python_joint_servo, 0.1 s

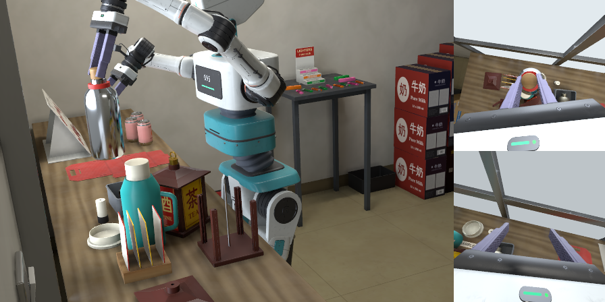R joints 104 56 -77 134 -113 92 -104, 484 -202 346, 73 0 -68, 0 -100 0, 107. L joints 134 23 -98 56 102 -103 43, 575 218 529, 40 7 -92, 20 -98 1, 37. Torso joints 400. Base. Camera 946 1778 783, -41 -86 -31, -89 45 -7
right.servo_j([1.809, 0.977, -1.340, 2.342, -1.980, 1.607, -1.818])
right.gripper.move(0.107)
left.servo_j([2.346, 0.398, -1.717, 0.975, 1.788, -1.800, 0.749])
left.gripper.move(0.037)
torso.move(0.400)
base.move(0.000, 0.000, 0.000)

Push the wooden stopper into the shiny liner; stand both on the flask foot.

right.servo_j([1.809, 0.976, -1.341, 2.341, -1.980, 1.607, -1.818])
left.servo_j([2.292, 0.324, -1.699, 0.942, 1.783, -1.737, 0.729])
left.gripper.move(0.000)
